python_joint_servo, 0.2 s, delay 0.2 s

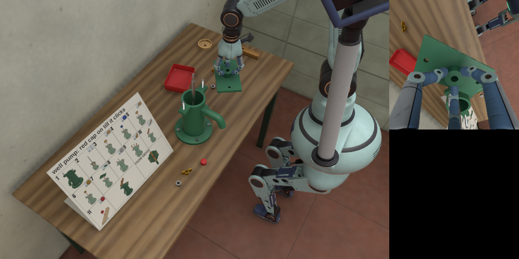R joints -16 -1 120 -4 51 -105, 339 96 977, -1 -1 -100, -55 84 0, 30, tips 0 -22 146, 19 10 146, -21 13 146. Torso joints 210. Base. Camera -79 982 1897, 32 -50 -80, -84 -54 0
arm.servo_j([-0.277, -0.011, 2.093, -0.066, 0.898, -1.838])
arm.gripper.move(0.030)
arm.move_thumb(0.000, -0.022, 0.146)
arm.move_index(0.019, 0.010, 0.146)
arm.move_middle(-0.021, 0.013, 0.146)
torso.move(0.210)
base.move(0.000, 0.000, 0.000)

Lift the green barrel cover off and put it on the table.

arm.servo_j([-0.213, 0.145, 2.217, -0.067, 0.613, -2.117])
arm.gripper.move(0.015)
arm.move_thumb(0.000, 0.002, 0.132)
arm.move_index(-0.012, -0.007, 0.124)
arm.move_middle(0.009, -0.005, 0.125)
